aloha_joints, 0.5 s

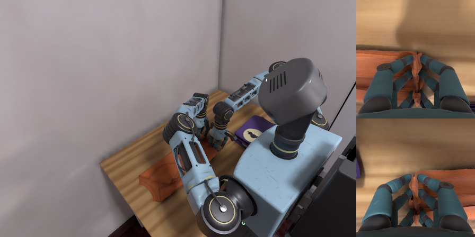R joints 111 42 -114 128 94 -69 -11, 362 -102 17, 4 6 -100, -5 100 6, 8, tips 18 -14 131, 19 10 130, -19 10 131, -19 -13 132. L joints 105 -14 -118 57 122 -77 156, 473 -93 17, -4 6 -100, 5 -100 -6, 10, tips 19 15 131, 19 -11 130, -19 -12 131, -19 14 132. Torso joints 527. Base. Camera -58 407 737, 64 -44 -63, -62 -78 -9
[1.840, -0.244, -2.063, 0.996, 2.124, -1.347, 2.715, 0.09, 0.019, 0.015, 0.131, 0.019, -0.011, 0.130, -0.019, -0.012, 0.131, -0.019, 0.014, 0.132, 1.933, 0.727, -1.991, 2.226, 1.649, -1.207, -0.187, 0.07, 0.018, -0.014, 0.131, 0.019, 0.010, 0.130, -0.019, 0.010, 0.131, -0.019, -0.013, 0.132, 0.527, 0.000, 0.000, 0.000]

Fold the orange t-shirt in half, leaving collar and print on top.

[1.833, -0.246, -2.066, 0.990, 2.124, -1.349, 2.710, 0.00, 0.019, 0.005, 0.128, 0.019, -0.001, 0.127, -0.019, 0.003, 0.126, -0.019, -0.003, 0.126, 1.929, 0.721, -1.993, 2.223, 1.643, -1.203, -0.184, 0.00, 0.018, 0.003, 0.125, 0.019, -0.009, 0.122, -0.019, -0.011, 0.121, -0.019, 0.010, 0.121, 0.527, 0.000, 0.000, 0.000]
